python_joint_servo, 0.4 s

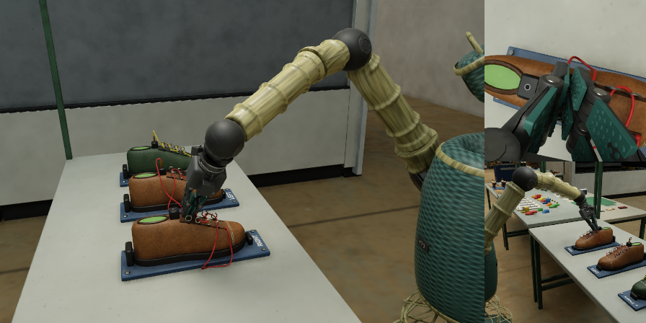R joints 144 -3 37 83 -55 -65 136, 845 36 964, 40 -33 -85, -91 -21 -35, 5. Torso joints 366. Camera 767 969 1426, -6 -94 -35, -100 7 -1
arm.servo_j([2.516, -0.051, 0.639, 1.445, -0.953, -1.141, 2.379])
arm.gripper.move(0.005)
torso.move(0.366)

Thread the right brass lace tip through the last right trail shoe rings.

arm.servo_j([2.511, -0.034, 0.649, 1.450, -0.942, -1.118, 2.376])
arm.gripper.move(0.015)
